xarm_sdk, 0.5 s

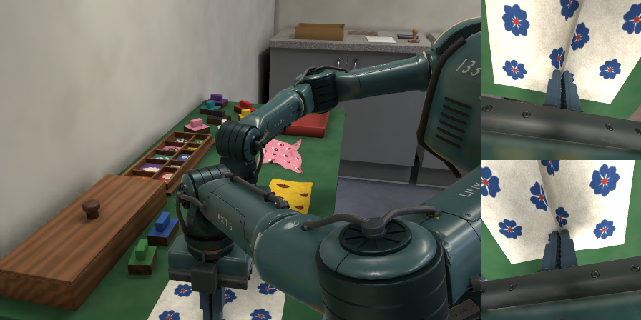R 454 73 13, 0 1 -100, 100 5 0, 4. L 445 252 13, 0 -1 -100, -100 -4 0, 4. Base. Camera 278 750 490, 22 -89 -40, -97 -25 0
right.set_servo_cartesian([453.6, 73.5, 13.1, 179.8, -0.6, 92.6])
right.set_gripper_position(27)
left.set_servo_cartesian([444.9, 252.2, 13.1, 179.7, -0.4, -87.6])
left.set_gripper_position(28)
base.move(0.0, 0.0, 0.0)

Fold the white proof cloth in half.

right.set_servo_cartesian([453.4, 73.0, 21.4, 179.9, -0.4, 92.6])
right.set_gripper_position(0)
left.set_servo_cartesian([444.6, 252.4, 20.7, 179.7, -0.4, -87.6])
left.set_gripper_position(0)
base.move(0.0, -0.2, 0.0)
